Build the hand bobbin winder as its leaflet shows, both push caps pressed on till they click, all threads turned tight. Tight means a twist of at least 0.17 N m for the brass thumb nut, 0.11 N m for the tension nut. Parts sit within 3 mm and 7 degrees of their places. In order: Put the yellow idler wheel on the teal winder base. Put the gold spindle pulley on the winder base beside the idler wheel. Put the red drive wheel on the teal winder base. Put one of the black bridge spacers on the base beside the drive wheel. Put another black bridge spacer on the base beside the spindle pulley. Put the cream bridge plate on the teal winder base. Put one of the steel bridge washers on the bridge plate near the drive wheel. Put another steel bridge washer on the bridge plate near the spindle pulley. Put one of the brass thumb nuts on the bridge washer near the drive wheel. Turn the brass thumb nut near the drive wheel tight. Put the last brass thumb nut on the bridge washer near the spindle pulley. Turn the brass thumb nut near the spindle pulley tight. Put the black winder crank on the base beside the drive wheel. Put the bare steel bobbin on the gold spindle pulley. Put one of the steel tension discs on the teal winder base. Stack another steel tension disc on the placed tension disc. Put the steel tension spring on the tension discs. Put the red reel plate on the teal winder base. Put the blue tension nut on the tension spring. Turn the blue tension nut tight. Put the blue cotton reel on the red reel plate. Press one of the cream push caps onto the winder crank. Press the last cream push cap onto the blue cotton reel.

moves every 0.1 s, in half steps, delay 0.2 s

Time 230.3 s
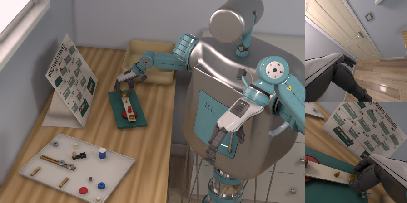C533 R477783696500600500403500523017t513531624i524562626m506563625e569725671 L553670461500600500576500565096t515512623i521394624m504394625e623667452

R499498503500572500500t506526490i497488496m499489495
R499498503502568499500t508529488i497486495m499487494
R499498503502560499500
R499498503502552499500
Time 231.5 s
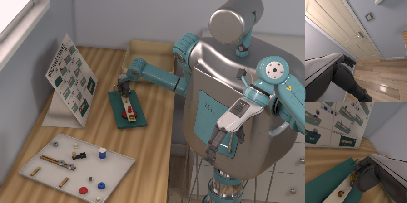C533 R477783695499600499455500589016t512531624i524560625m506563625e556746650 L553670461500600500576500565096t515512623i521394624m504394625e623667452

hold
R503498505
hold
Rt512529488i497488495m500485493
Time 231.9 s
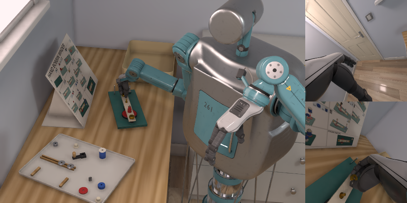C533 R477782695499600500460500592016t512531624i524560625m506564625e555747649 L553670461500600500576500565096t515512623i521394624m504394625e623667452

Rt506515496i499494498m500492497
Rt499500500i501500500m499500500
Rt500499500i500501500m499501500
Rt500499500i499502500m500502500
Rt500499499i499502500m500503500
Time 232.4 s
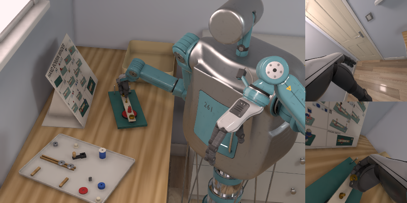C533 R477782696499600500460500592019t511529624i525561625m506564625e555747649 L553670461500600500576500565096t515512623i521394624m504394625e623667452

Rt500499499i500502500m500503500
Rt501495499i500507500m500505500
Rt503495500m500503500
Rt503496500
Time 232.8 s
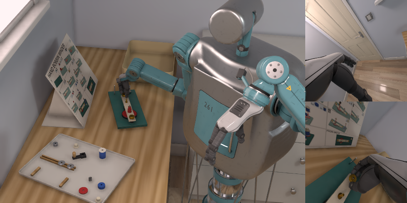C533 R477782696500600500461500592024t512527624i524564625m506567625e555747650 L553670461500600500576500565096t515512623i521394624m504394625e623667452

Rt502499501
hold
Rt500501500
hold
hold
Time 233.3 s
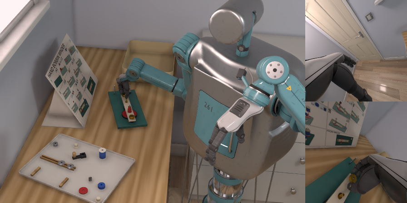C533 R477782696500600500460500592032t515523624i524570625m506570625e555747650 L553670461500600500576500565096t515512623i521394624m504394625e623667452

R499500498500536500500t500501500
R501502497500572500500
R498502497500588500500
R500500500499590498500e404514471
R500500500499592498500
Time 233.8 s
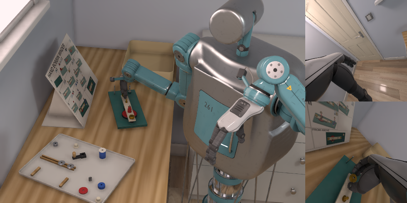C533 R477783695499600500500500600031t515524624i524570625m506570625e544751643 L553670461500600500576500565096t515512623i521394624m504394625e623667452

R500500500501586497500t500502500i500498500m501498500
R499498498501554497500t500504500i500496500m501495500e435496482
R500498500502520499500i500496500
Rt500504500i500495500m500495500
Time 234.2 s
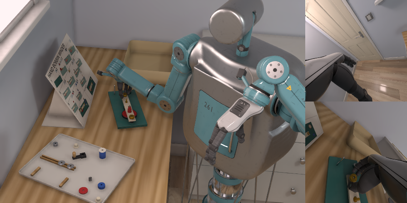C533 R477782695500600500550500586029t515525624i524569625m506569625e529751640 L553670461500600500576500565096t515512623i521394624m504394625e623667452

Rt500503500i500495500m500495500
Rt500503500i500495500m500495500
Rt500499500i500499500m500499500
Rt501511497i499496498m499495497
Rt502522492i498491496m499490495
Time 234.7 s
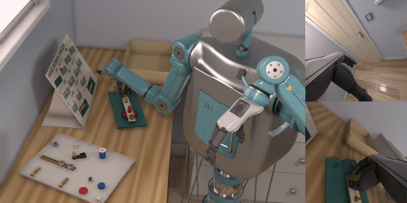C533 R477782696500600500553500584020t515529624i524563625m507563626e525751639 L553670461500600500576500565096t515512623i521394624m504394625e623667452

Rt503529489i498486495m499486494
R500500500500496500500m499487494
R500500500500474500500m499486494
R500500500500450500500
R500500500500436500500
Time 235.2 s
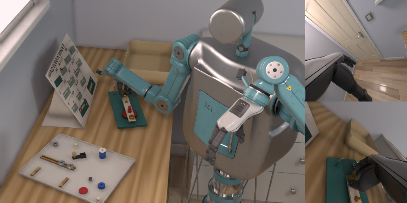C533 R477782696500600500547500588016t516531624i525562625m506562625e528752639 L553670461500600500576500565096t515512623i521394624m504394625e623667452

R500500500500434500500
R500500500500434500500t497526489i497486495m500489495
R498500501498432501500
R497500502498432501500e571482533
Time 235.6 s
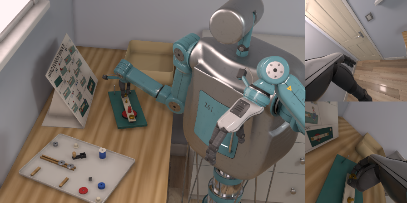C533 R477782695501600500509500600015t521531624i525563625m505560624e538752640 L553670461500600500576500565096t515512623i521394624m504394625e623667452

R498500501500434500500t493525490m501490495
R500498500501434502500
R500498500499434503500t491525490
R500500500498434501500
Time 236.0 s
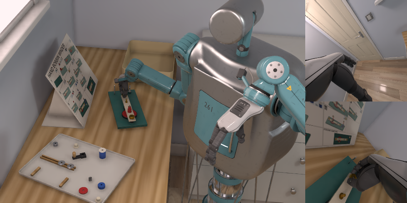C533 R477782696501600501455500589015t521532623i524562625m505561624e556747648 L553670461500600500576500565096t515512623i521394624m504394625e623667452

R498500501500434500500
R501500502500434500500
R502500503500434500500i498489496m500486494
R502500503500434500500
